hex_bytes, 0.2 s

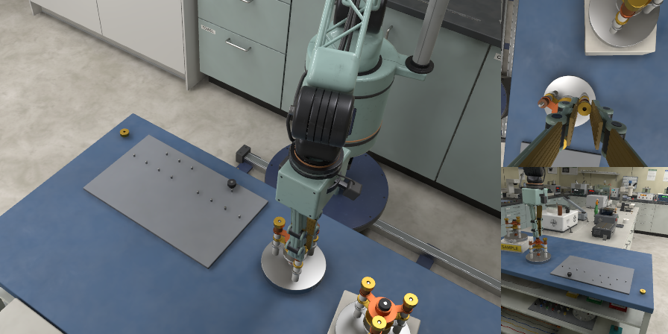R 137 930 671, 0 100 0, -54 0 -84, 22. Base. Camera 1939, 3 73 69, 100 -4 0

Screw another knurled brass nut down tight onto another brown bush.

80980B8017FE7FEBECFF9800800800
